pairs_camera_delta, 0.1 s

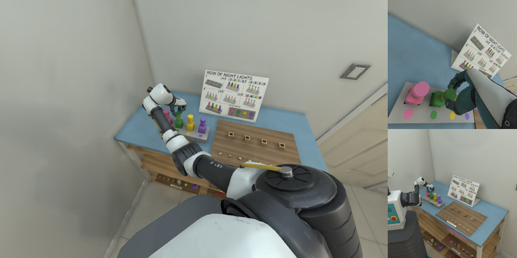R -98 -97 781, -1 66 75, 57 -61 54, 26, tips 15 26 124, 24 66 125, 6 68 125, -10 43 56, -22 42 51. Base. Head -32 49. Camera 680, 0 -65 -76

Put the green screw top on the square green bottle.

position x=+1 y=-1 z=+2 rotation rx=-0.1 ry=+15.4 rz=+17.1 grip=-15 thumb thumb_x=+2 thumb_y=+19 thumb_z=-5 index index_x=-2 index_y=-9 index_z=-2 middle middle_x=+0 middle_y=-10 middle_z=-3 ring ring_x=+0 ring_y=+0 ring_z=+0 little little_x=+1 little_y=-1 little_z=+0 | base forward=+0 left=+0 turn_left=+0.0
